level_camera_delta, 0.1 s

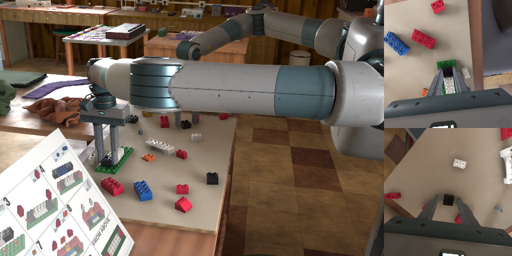R -2 547 1285, -1 100 0, -88 -1 -47, 58. L -226 538 975, 0 100 0, -98 0 20, 30. Base. Camera 580, 1 41 91, 100 -3 0

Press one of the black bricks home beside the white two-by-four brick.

R498502500500500500500 L501508500500500500490 B500500500
